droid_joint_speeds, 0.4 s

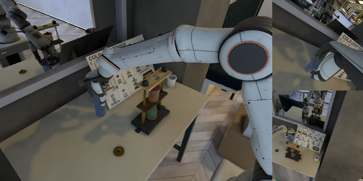R joints -4 26 93 -33 33 29, 760 29 124, -1 0 -100, 97 -26 -1, 68, tips 22 22 177, 34 111 178, 8 111 178, -14 57 94, -30 55 85. Torso joints 396. Base. Camera 221 393 689, 49 -60 -64, -76 -65 2

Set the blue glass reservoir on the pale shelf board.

[0.00, 0.09, 0.06, -0.08, -0.15, 0.18, 0.51, 0.000, 0.004, 0.000, 0.000, -0.004, 0.000, 0.000, 0.000, 0.000, 0.000, 0.000, 0.000, 0.000, 0.000, 0.000, 0.000, 0.000, 0.000, 0.000]
